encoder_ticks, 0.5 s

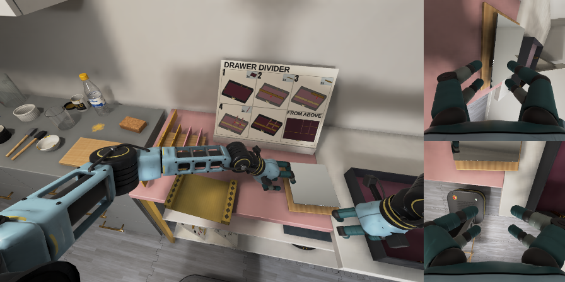R joints 59 94 -74 139 -103 75 -49, 326 -316 127, 8 1 -100, 11 -99 0, 46, tips 19 -31 115, 19 32 115, -19 31 115, -19 -31 115. L joints 60 11 -88 78 -106 31 -15, 476 -173 67, 17 -75 -64, 15 -62 77, 40, tips 19 29 131, 19 -28 131, -19 -28 131, -19 28 131. Torso joints 741. Base. Head 10 49. Camera 130 12 619, 65 11 -75, 17 -99 0
2719,3119,1207,3631,875,2906,1486,46,19,-31,115,19,32,115,-19,31,115,-19,-31,115,2730,2177,1046,2941,841,2402,1872,40,19,29,131,19,-28,131,-19,-28,131,-19,28,131,741,0,0,2048,2161,2601

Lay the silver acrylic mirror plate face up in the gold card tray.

2719,3120,1207,3630,875,2906,1485,46,19,-31,115,19,32,115,-19,31,115,-19,-32,115,2697,2067,1039,2789,873,2372,1800,29,19,23,131,19,-21,131,-19,-22,131,-19,21,131,741,0,0,2048,2160,2601
